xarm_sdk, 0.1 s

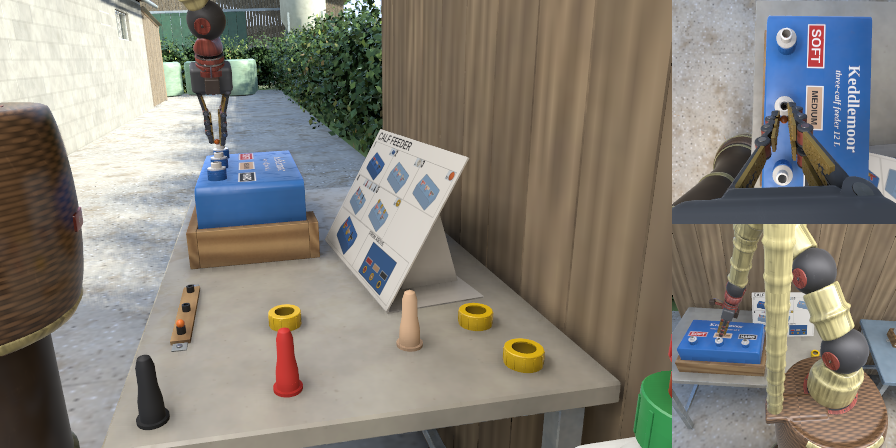R 461 442 1022, 1 37 -93, 100 -4 -1, 13. Camera 381 -933 1197, 25 92 -29, 96 -27 -4
arm.set_servo_cartesian([461.1, 441.9, 1022.2, -179.6, -21.7, 87.3])
arm.set_gripper_position(82)

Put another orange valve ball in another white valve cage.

arm.set_servo_cartesian([462.4, 459.2, 1011.5, -179.6, -21.7, 87.4])
arm.set_gripper_position(58)
